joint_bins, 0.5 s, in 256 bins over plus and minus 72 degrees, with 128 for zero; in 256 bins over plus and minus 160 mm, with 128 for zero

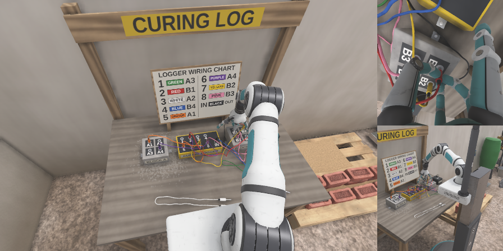R joints 21 67 66 0 46 7, 678 -244 102, 1 -1 -100, 88 -47 1, 8, tips 0 -12 132, 99 -32 140, 7 9 132, -7 12 132, -93 -30 143. Torso joints 884. Base. Camera 19 172 976, 63 -12 -76, -18 -98 0

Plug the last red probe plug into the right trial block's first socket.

128 130 126 128 128 128 0 128 128 128 122 130 131 128 128 128 128 128 128 129 128 128 128 128 128 128
